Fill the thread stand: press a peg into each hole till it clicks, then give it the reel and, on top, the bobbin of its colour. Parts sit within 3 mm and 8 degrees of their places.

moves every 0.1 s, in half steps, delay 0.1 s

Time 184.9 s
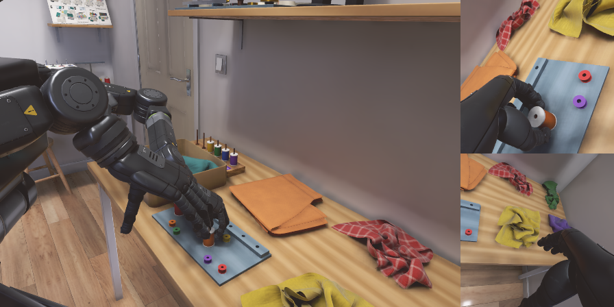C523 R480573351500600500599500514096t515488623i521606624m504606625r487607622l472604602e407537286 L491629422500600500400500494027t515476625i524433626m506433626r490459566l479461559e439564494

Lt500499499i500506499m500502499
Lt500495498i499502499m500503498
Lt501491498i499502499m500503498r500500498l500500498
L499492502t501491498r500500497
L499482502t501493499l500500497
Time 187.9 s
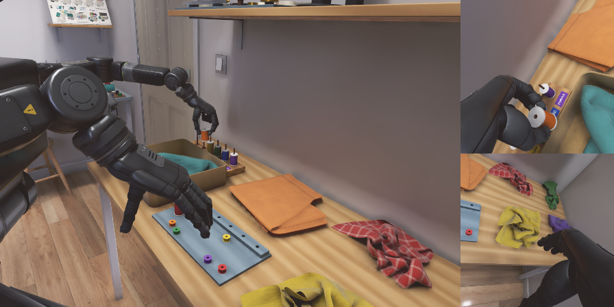C523 R480573351500600500599500514096t515488623i521606624m504606625r487607622l472604602e407537286 L479597543500600500400500491025t515475625i524435625m506434625r490458559l478459554e377544554

L487482616
L486482618
L487482616
L488492614e508494498
L490508606
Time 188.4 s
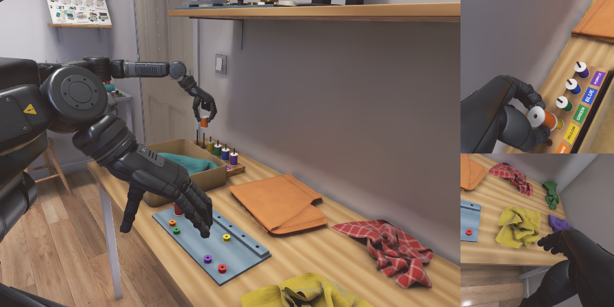C523 R479573351500600500599500514096t515488623i521606624m504606625r487607622l472604602e407537286 L476593572500600499400500490025t515474624i524435625m506434625r490459559l478459553e376544554

L491528586503498499500
L493546555
L497546526
L500536509
L500520500
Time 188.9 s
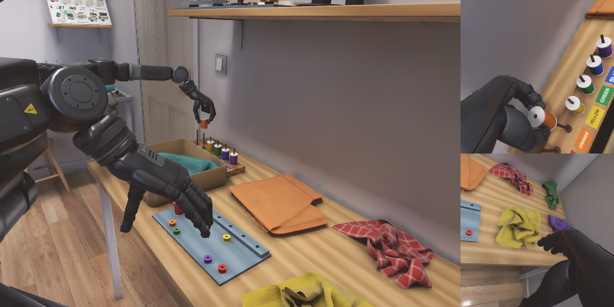C523 R480573352500600500599500514096t515488623i521606624m504606625r487607622l472604602e407537286 L474603585500600500401500489025t515474624i524435625m506434625r490459559l478459553e380547553

L498508499
hold
L498498499
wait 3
L500498496
hold
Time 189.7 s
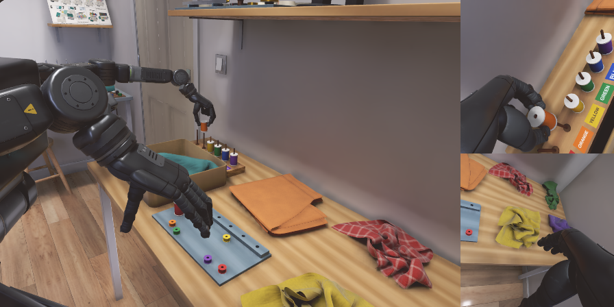C523 R480573351500600500599500514096t515488623i521606624m504606625r487607622l472604602e407537286 L474604585500600500401500489025t515474624i524435625m506434625r490459559l478459553e380547553

hold
hold
L497498496498500499500
L497500494499500497500
L497502496499500497500
L499504497
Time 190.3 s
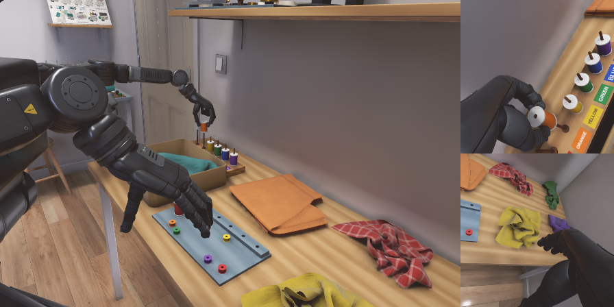C523 R480573351500600500599500514096t515488623i521606624m504606625r487607622l472604602e407537286 L474605584501600500401501489025t515474624i524435625m506434625r490459559l478459553e379547553

L500508500
L499516497
L498528499
L498538499
L498548499
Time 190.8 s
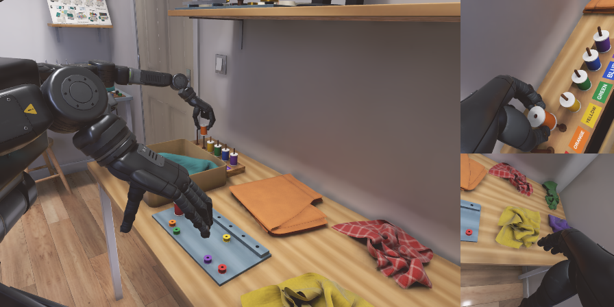C523 R480573351500600500599500514096t515488623i521606624m504606625r487607622l472604602e407537286 L474610584502600499401501489025t515474624i524435625m506434625r490459559l478459553e379549553

L499552497
L499552497
L499548497
L498534499
L498520499
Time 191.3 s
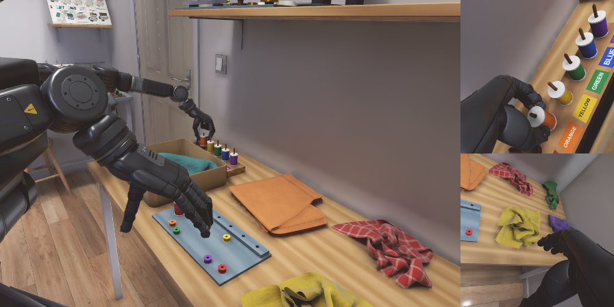C523 R480573352500600500599500514096t515488623i521606624m504606625r487607622l472604602e407537286 L474623584501600499401501489025t515474624i524435625m506434626r490459559l478459553e382553552

Lt502493499i499504499
hold
hold
Lt501495499i499503499m500503499
L501498498500498500500t500498500i500501500m500501500
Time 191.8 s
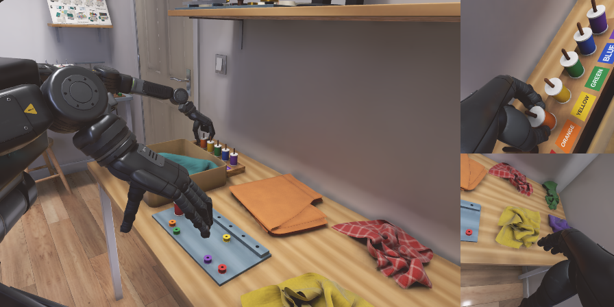C523 R480573351500600500599500514096t515488623i521606624m504606625r487607622l472604602e407537286 L474624584502600499401501489025t516474624i524435625m506434626r490459559l478459553e382554552

L501498498500496500500t500501500i500499500m500499500
L501496498500496500500t500501500i500499500m500498500
L498496499500496500500t500502500i500498500m500498500
L498496499t500502500i500497500m500497500
L498492499t500505500i500493500m500493500r500500501l500500501
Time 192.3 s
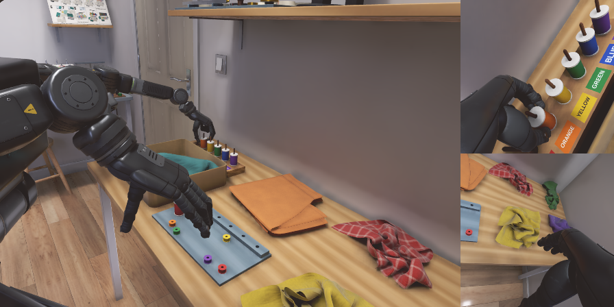C523 R480573351500600500599500514096t515488623i521606624m504606625r487607622l472604602e407537286 L474624584501600499401501486030t515477625i524432625m506432626r490459559l478459553e382554552

L501478498t500509500i500490500m500490500r500501504l500500502
L501446498t500507500l500500503
L499414497i500495500r500501504l500500503e483464506
L497412485
L497432464r500500502l500500502
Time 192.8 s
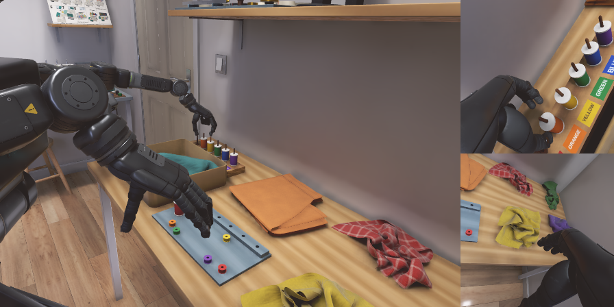C523 R480573351500600500599500514096t515488623i521606624m504606625r487607622l472604602e407537286 L474610583502600499401502486048t515484625i524422625m506422626r490460564l478460557e379548553

L494460428r500500502
L494476399r500500502
L492490382l501501502
L492498377
L492504377l501501501
